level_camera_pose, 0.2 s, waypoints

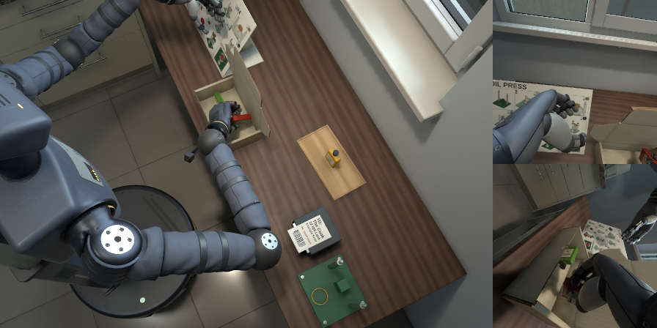R -37 1200 544, 54 81 24, -41 0 91, 15, tips 15 31 124, 21 61 125, 4 61 125, -12 59 122, -28 58 109. L -95 1053 792, 47 74 -48, -72 0 -69, 44, tips 15 -18 125, 21 -76 125, 4 -76 125, -12 -77 122, -28 -79 110. Camera 1976, 0 95 32, 100 0 0
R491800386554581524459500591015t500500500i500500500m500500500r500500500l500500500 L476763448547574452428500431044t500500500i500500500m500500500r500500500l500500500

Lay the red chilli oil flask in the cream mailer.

R491807386554581524459500591000t499511496i500494498m499498499r500498500 L476763448547574451428500431044
